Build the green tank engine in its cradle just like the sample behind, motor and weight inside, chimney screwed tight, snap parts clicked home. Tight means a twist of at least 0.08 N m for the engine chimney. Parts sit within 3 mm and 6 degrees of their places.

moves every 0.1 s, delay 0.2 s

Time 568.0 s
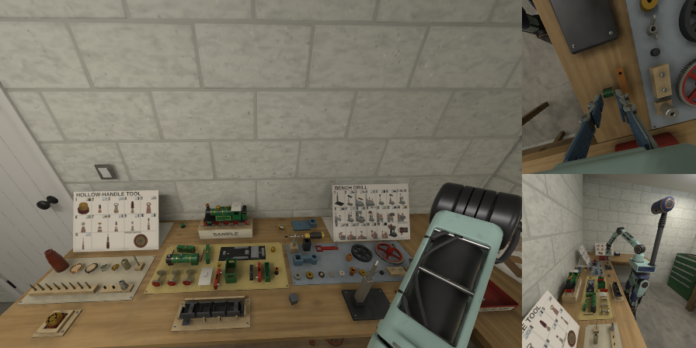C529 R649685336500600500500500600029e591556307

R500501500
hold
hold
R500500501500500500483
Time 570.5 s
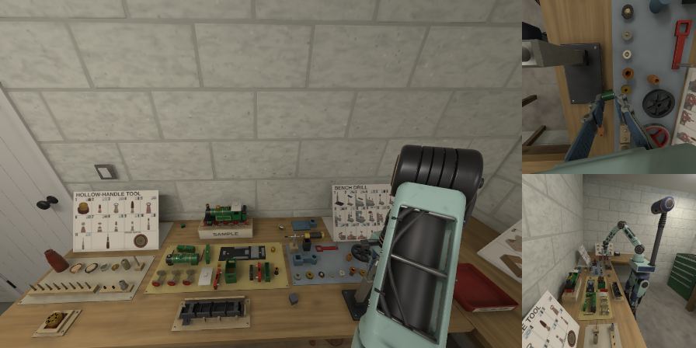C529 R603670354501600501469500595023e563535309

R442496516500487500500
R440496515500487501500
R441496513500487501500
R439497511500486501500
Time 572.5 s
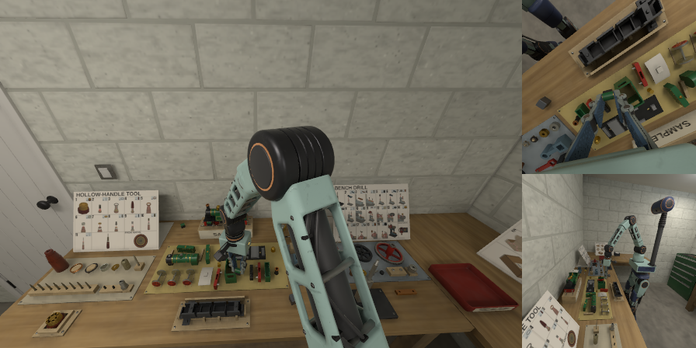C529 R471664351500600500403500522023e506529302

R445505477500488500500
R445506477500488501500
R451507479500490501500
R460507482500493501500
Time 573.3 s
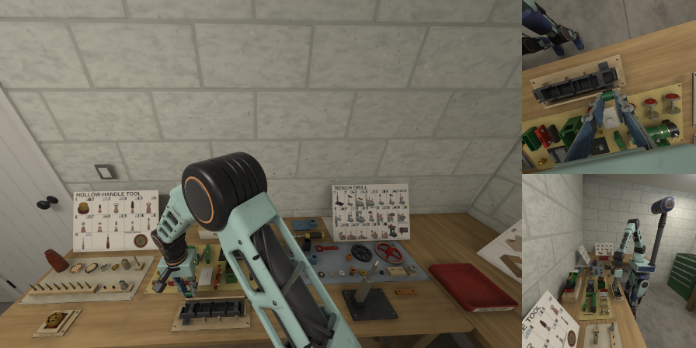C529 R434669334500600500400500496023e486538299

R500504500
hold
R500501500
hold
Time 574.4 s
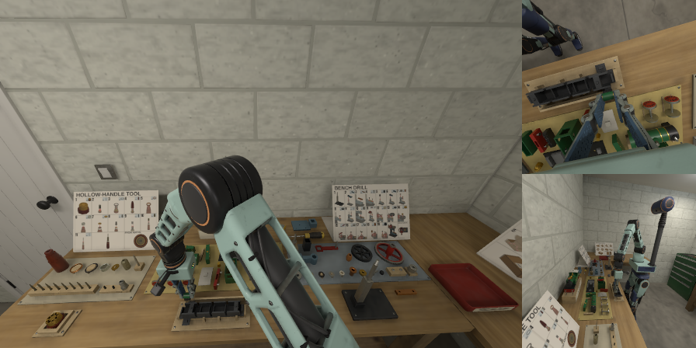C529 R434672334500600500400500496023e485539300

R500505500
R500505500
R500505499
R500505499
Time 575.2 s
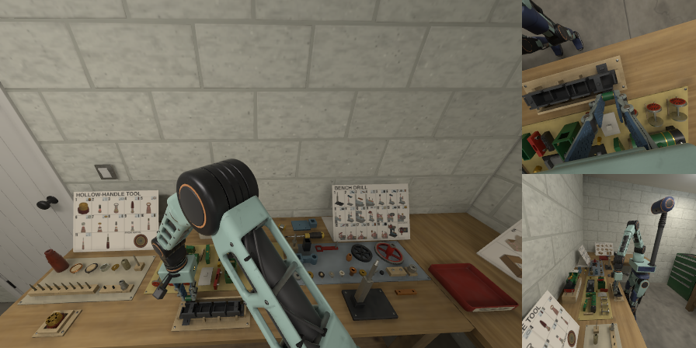C529 R434676334501600500400501496023e484541301

R500505500
R500505500
R500505500
R500505500
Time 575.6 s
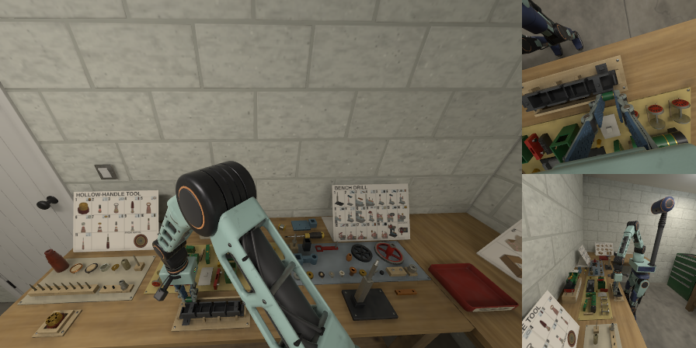C529 R434678334501600500400501496023e483542302

R500504500
R500504500
R501504500
hold
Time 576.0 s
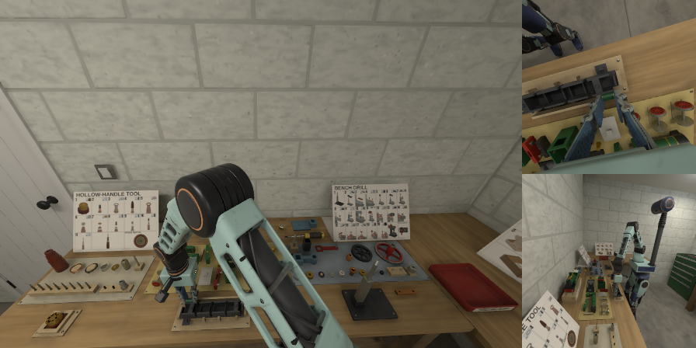C529 R434680334501600500400501496023e482543302

hold
hold
R500501500500500499510
R500501500500500499507
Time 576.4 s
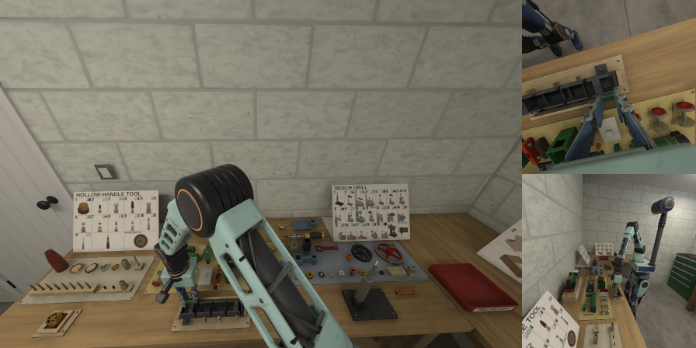C529 R435681334500600500400500496023e482543302

hold
R500500501
R500493501
R501481500
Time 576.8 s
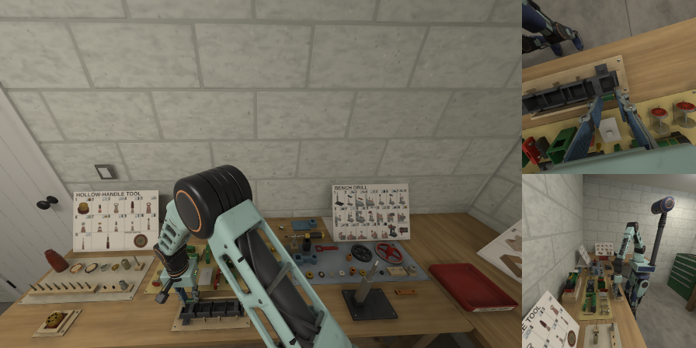C529 R435681334501600500400501496030e481544302

R504476503500500501519
R509481509
R519486520500502500500
R530486532501505500500
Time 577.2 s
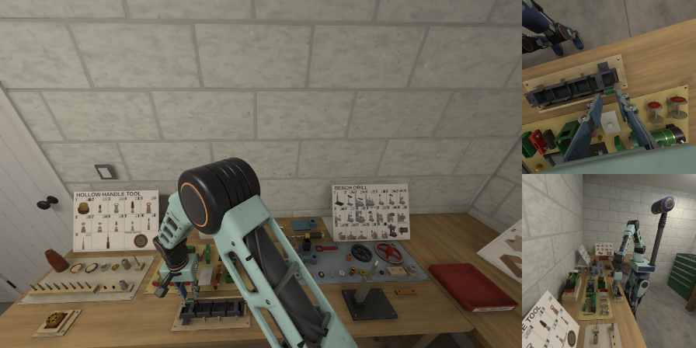C529 R437673336500600501400500496040e486539301

R539485540501506500500
R543489543500506500500
R542494544500507500500
R542497544501507500500
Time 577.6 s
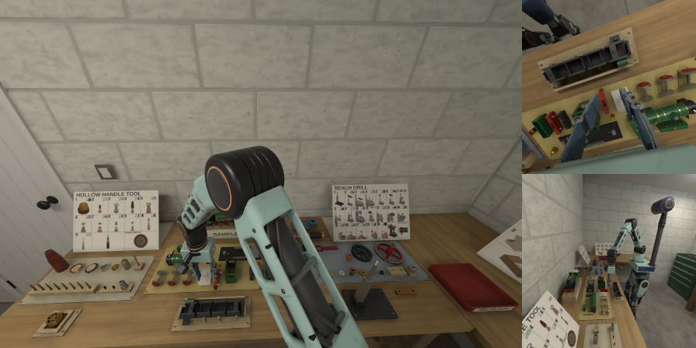C529 R454667354500600501400500506049e496536305

R543497545502507500500
R543498544501507500500
R543499544501507500500
R542502544501506500500
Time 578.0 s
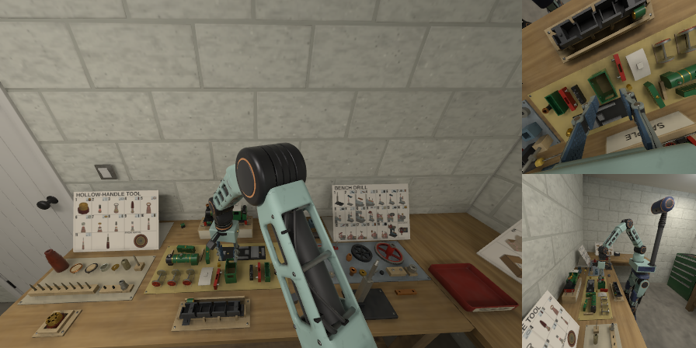C529 R473666374500600502401499516049e505538313

R542503543502506500500
R542504543502507500500
R542505543501507500500
R542506544501507500500
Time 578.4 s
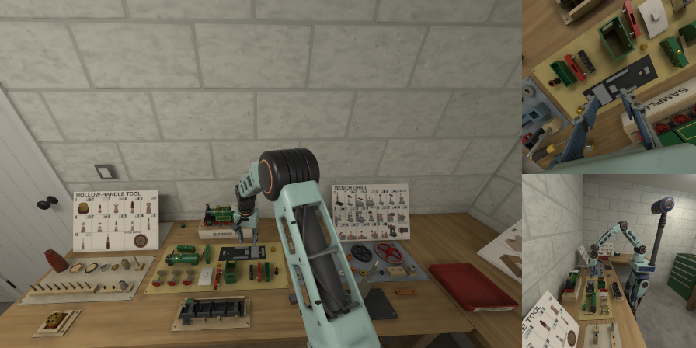C529 R489667391500600504403499525049e513544322

R543506544502507500500
R543506544502507500500
R541508543502506501500
R541509544502506500500
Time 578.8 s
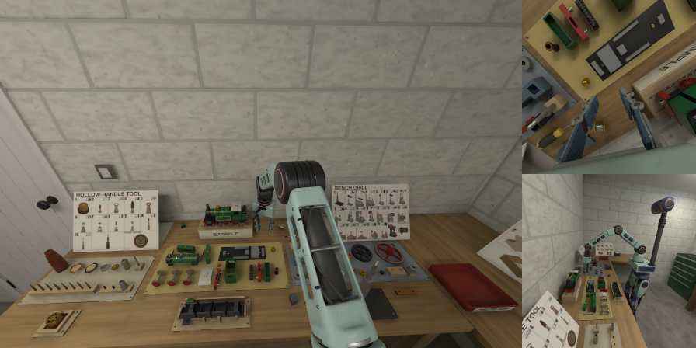C529 R508669410500600505406498535049e521556332

R540509541502506500500
R533509534502505500500
R525508526502504500500
R515508517
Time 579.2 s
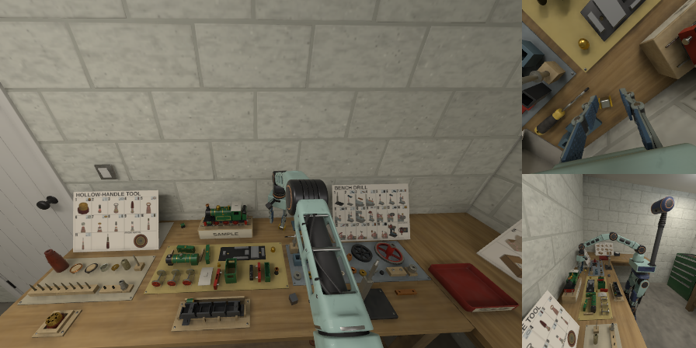C529 R526674429500600506410497544049e529574340

R507506509
R503505503
R501504501
R500503500
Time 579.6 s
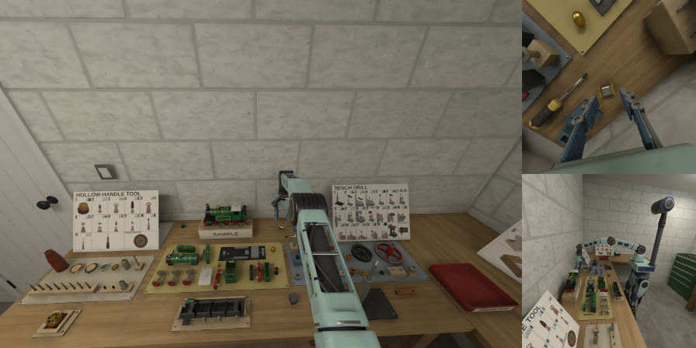C529 R529676432500600507410497544049e531583343

hold
hold
hold
R500501500
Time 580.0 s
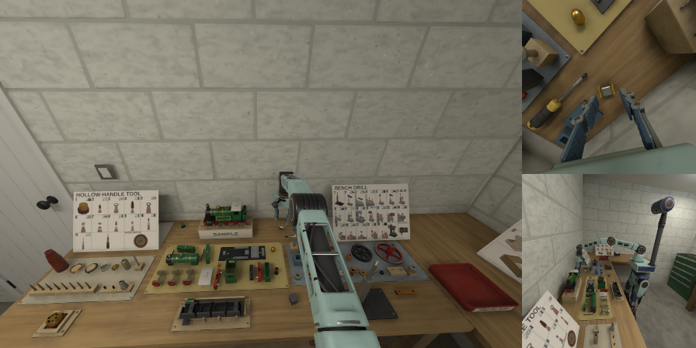C529 R529677432500600507410497544049e531583343

hold
hold
hold
R501509499499501500500
R502518497
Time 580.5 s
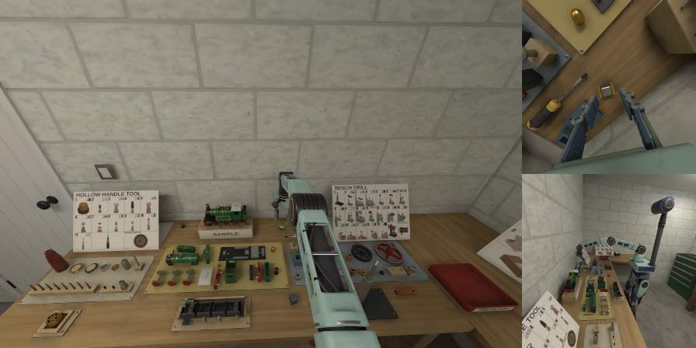C529 R529677432500600507410497544049e531583343

R502520498500501500500
R501514500
R500508500
hold
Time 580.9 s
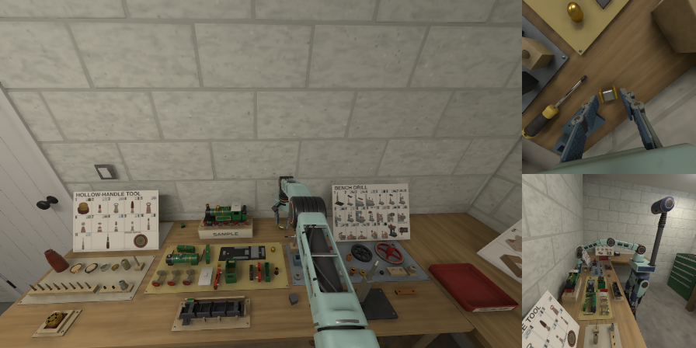C529 R530684431500600507411497546049e531587343

R500500500
R500500500500500500476
R500500500
hold
hold
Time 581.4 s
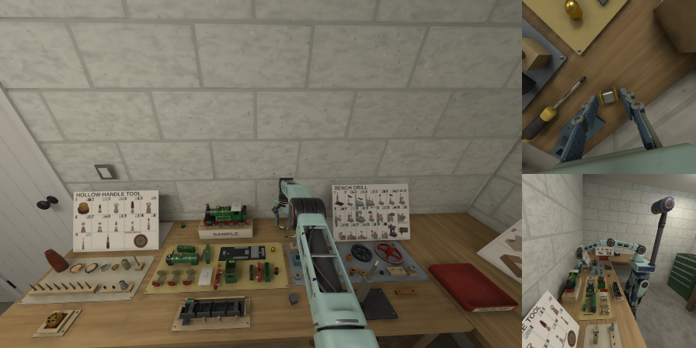C529 R530685431500600507411497546047e531587343

hold
hold
hold
hold
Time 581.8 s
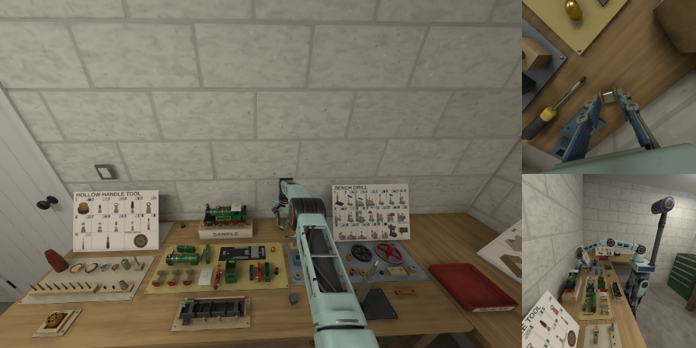C529 R530685431500600507411497546036e531587343

R500492500
R500483500
R500474500
R498472497
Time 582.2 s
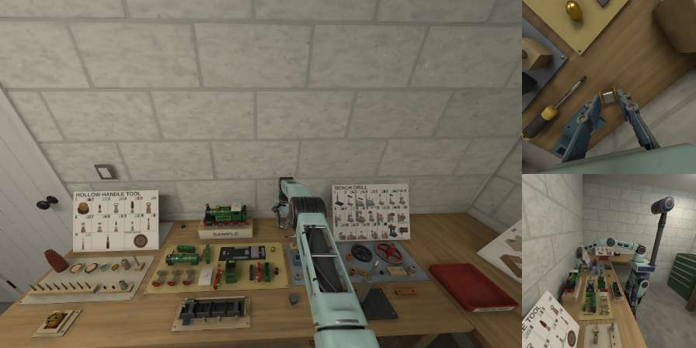C529 R530680431500600507411497546036e531585343

R490476485499498500500
R481483469499496500500e496449484
R473486458500495500500
R470487453499494500500
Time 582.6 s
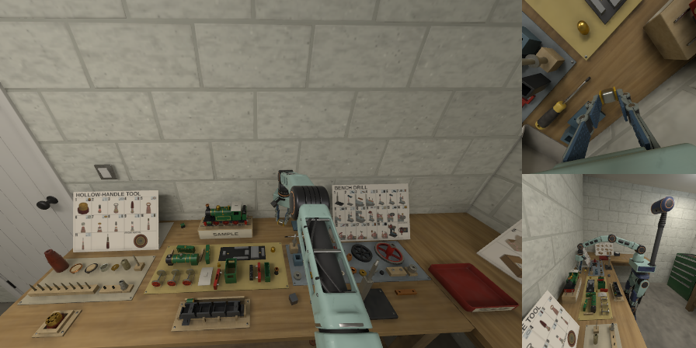C529 R526672425500600507410497543036e530569338

R467490450498493500500
R468492450498493500500
R469493450499493500500
R468493449499492500500
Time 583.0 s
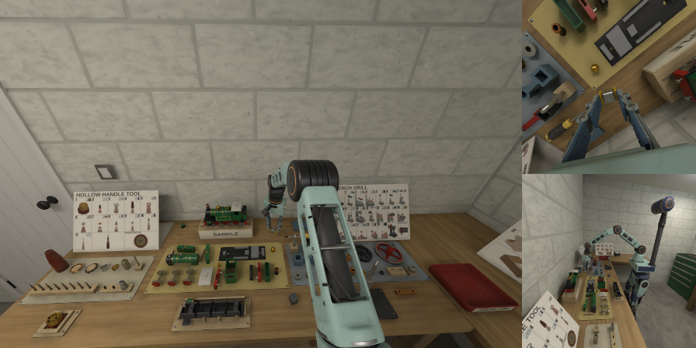C529 R512667404499600507406497534036e525548327

R467493449499492500500
R468493450498493500500
R468494451498493500500
R468495450499493500500
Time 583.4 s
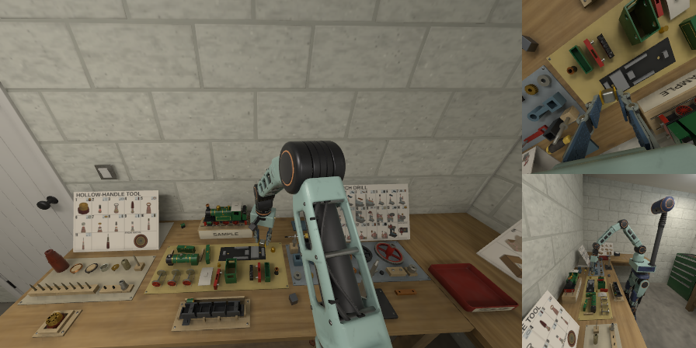C529 R498664382499600507403497523036e519535315

R467496450499493500500
R468496450499492500500
R468499451499492500500
R468502451499493500500
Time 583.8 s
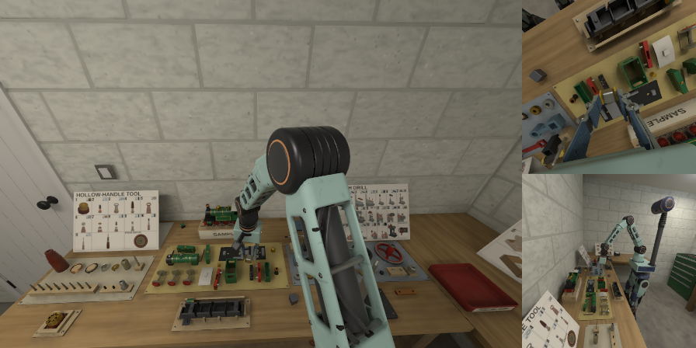C529 R484662359498600506401497512036e514527303

R468505451499493500500
R469507452499493500500
R474509459499494500500
R478509466499495500500
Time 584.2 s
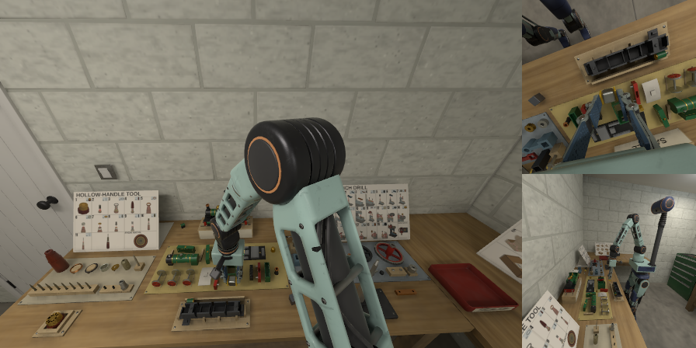C529 R469664336498600506400498500036e507524294

R485508477
R492507487
R497506495
R499505498
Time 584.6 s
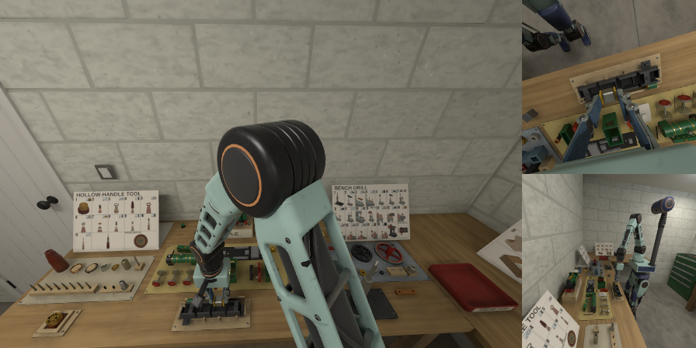C529 R463668327498600505400498496036e501524292

R500504500
hold
R500501501
hold
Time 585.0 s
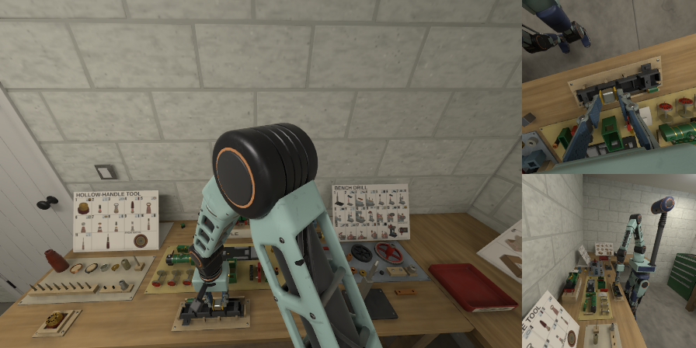C529 R463669327498600505400498496036e500525292

R500500500
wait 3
R500501500501500500500
R500503500
R500504500501499501500
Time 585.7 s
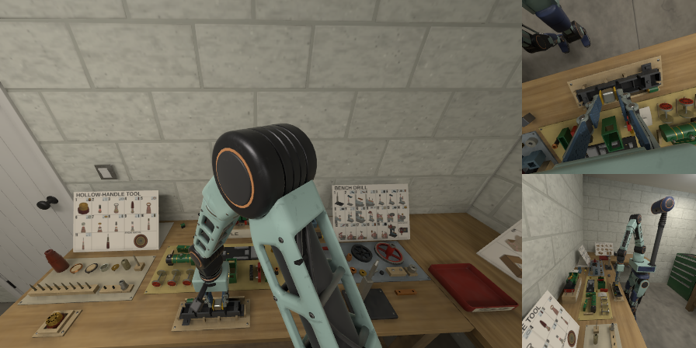C529 R463670327498600506400498496036e500525292

hold
R500501500500500500500
R500502499
R500503500
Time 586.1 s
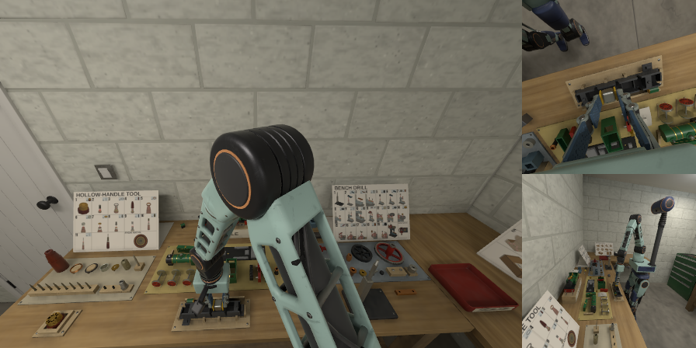C529 R463671327497600506400497496036e499526293

R500504500
R500505500
R500506500
R500505500
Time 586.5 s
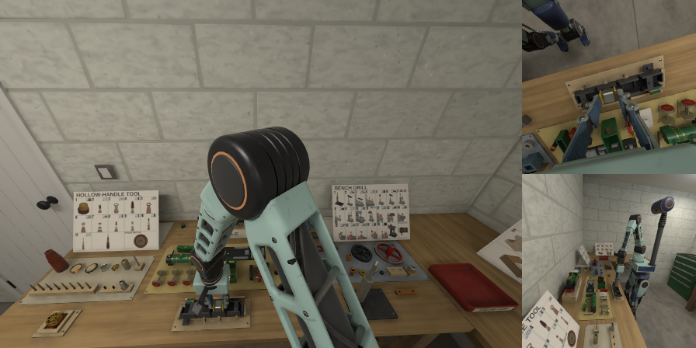C529 R463673327497600506400497496036e498527294

R500505500
R500505500
R500505500
R500505500
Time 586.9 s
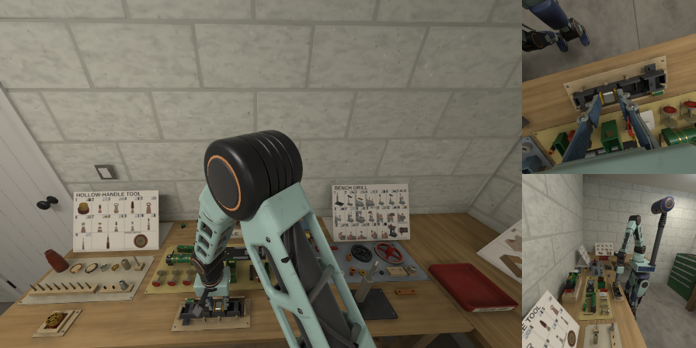C529 R463675327497600506400497496036e497528295

R500505500
R500505500
R500505500
R500503500
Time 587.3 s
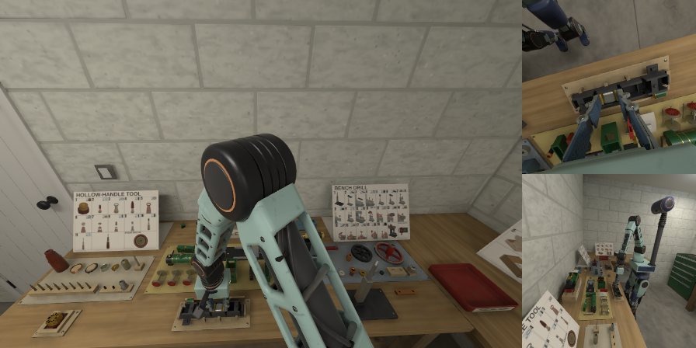C529 R463678327497600506400497496036e495530296

R500501500
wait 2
R500501500500500500510
R500501500500500500507
hold
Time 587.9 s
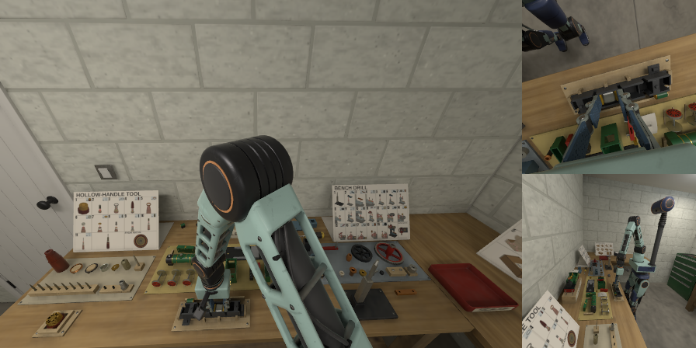C529 R463679327497600506400497496036e495530296

hold
R500494500
R500485500
R507480501500499500496
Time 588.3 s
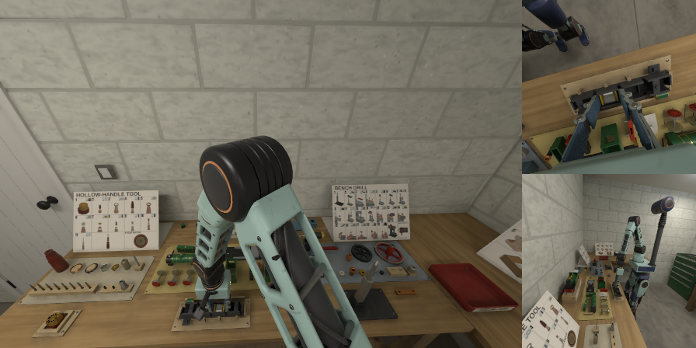C529 R463679327497600506400497496043e495530296

R518482503500498500500
R533486505499497499500
R547491508499495499500
R556495510499493499500
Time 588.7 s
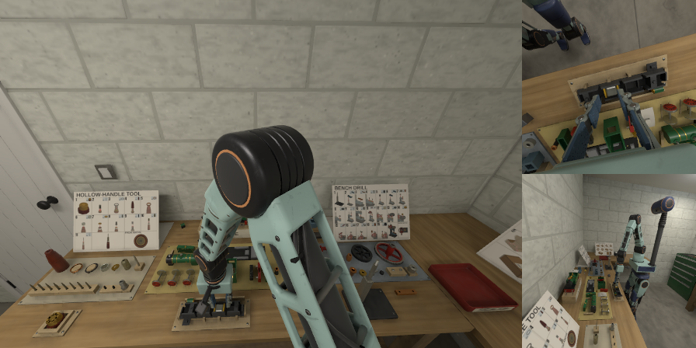C529 R471670328497600506400498493039e504524293

R559498510498492499500
R559501510498493498500
R559505510499493498500
R557507510499493498500
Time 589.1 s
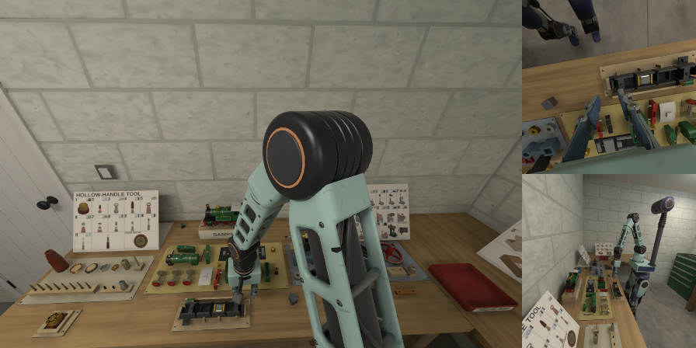C529 R493669332497600504401498483039e520521296

R557509509498493498500
R554510509499494498500e532507511
R546510508499495498500e527507510
R533510506500496499500
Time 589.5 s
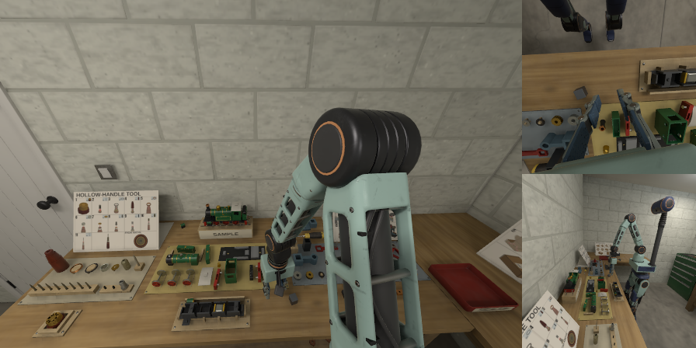C529 R518672336499600501404499473039e535523301

R520509503500498499500
R510507501
R503506501
R500504501
